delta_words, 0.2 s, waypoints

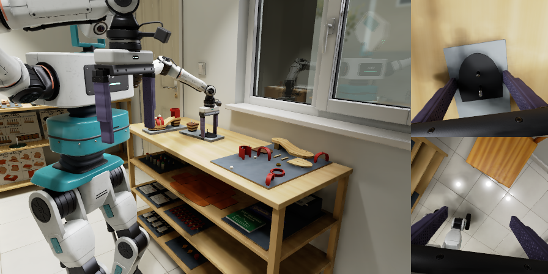R -162 153 585, 0 100 0, -42 0 -91, 128. L 27 442 1601, 0 100 0, -69 0 -72, 95. Base. Camera 472, 0 28 96, 100 -1 0

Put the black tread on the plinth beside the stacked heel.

R right 0 L right 0 open 5
